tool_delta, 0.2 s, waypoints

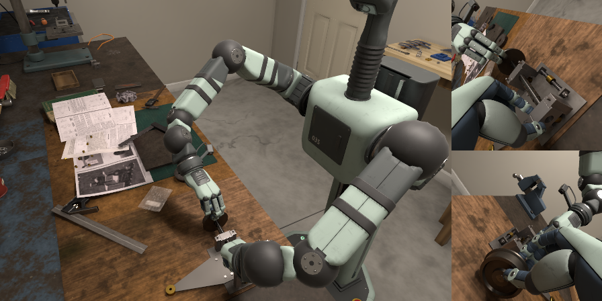R -29 582 513, 13 96 -24, 57 -27 -78, 11, tips 19 25 105, 20 50 103, 5 48 101, -8 34 55. L 32 599 367, 0 100 0, 44 0 -90, 5, tips 13 -26 104, 13 -49 105, 5 -37 54, -9 -36 47. Base. Camera 1544, 0 60 80, 100 0 0

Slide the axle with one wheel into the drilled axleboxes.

R499507503499500500489t498526490i498487496m500490494r500500500 L500499500500500499495t503472488i506527486m500500500r500500501 B500500500
